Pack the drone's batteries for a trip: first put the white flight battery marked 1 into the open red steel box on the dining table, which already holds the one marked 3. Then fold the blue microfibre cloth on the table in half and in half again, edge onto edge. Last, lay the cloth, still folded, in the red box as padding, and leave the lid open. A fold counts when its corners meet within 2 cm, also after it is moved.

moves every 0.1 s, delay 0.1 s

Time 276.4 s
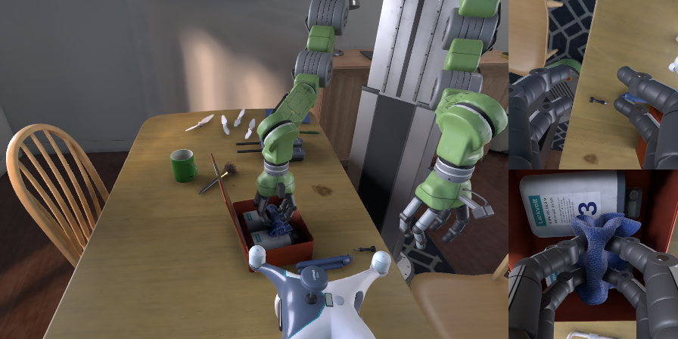C533 R515652421500600500597501525008t519490646i518515646m482513645r482489646e545576491 L591625376500600500405500470045t518531646i518469647m482469647r482531646e623576446

R498502500t499493500i500502500m500503501r500495500
R497502500i500501500m500502501r500496500
R496501500t500491500i500506500m500507501r500492500
R496501500t500495500i500503500m500504500r500495500
R496502500t500491500i500508500m500509500r500491500
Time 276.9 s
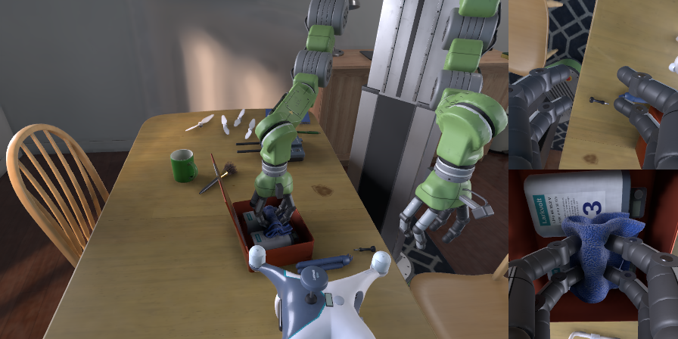C533 R514652420499600500597501525023t518480647i518519646m482519647r482481647e545575490 L592625376500600500405500470045t518531646i518469647m482469647r482531646e623576446

R497502500t500497500r500494500
R497501500t500496500i500510500m500510500r500491500
R497501500i500508500m500509500r500492500
R496501500t500496500i500509500m500510500r500490500
R496500500t500496500i500507500
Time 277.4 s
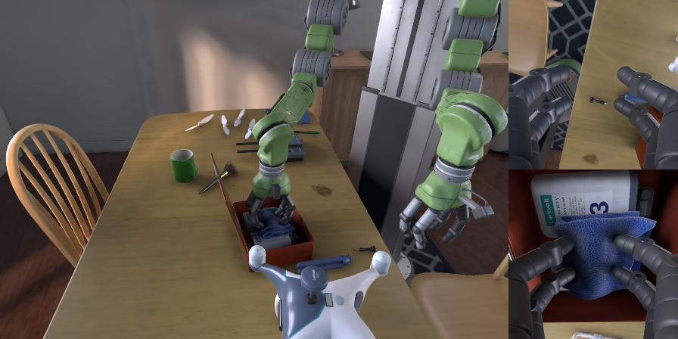C533 R513653420499600500597501526039t518474647i518529646m482529646r482470646e544575489 L591625376500600500405500470045t518531646i518469647m482469647r482531646e623576446

R497500500t500495500i500508500m500508500r500494500
R498501500t500495500i500507500m500507500r500499500
R498501500t500495500i500507500m500507500
R498501501t500496500m500505500r500500501
R498501501i500502500
